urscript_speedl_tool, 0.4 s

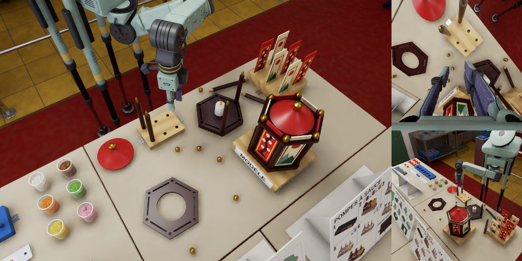R -61 659 545, 1 100 0, 21 0 98, 33. Base. Camera 902, 1 84 55, 100 -2 0

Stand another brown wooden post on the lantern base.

speedl(in_tool([0.172, -0.070, 0.033, 0.00, 0.00, 0.00]), a=5)
rq_move(184)
set_base([0.000, 0.000, 0.000])
